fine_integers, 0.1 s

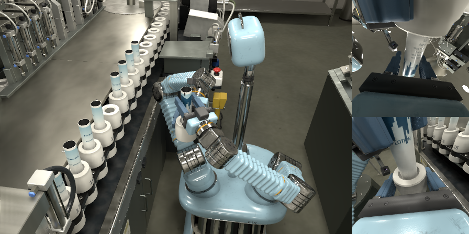R 227 -214 1004, 93 -19 -30, -20 -98 0, 75. L 217 -219 1107, -79 -56 24, 58 -82 0, 47. Camera 1021 -131 1650, -79 -12 -61, -15 99 0
22675,-21448,100397,24307,-2489,17822,7470,21673,-21890,110672,16112,5154,-20554,4746

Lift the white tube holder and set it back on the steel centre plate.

22661,-21430,100447,24299,-2490,17830,6485,21670,-21862,110702,16103,5150,-20556,5840
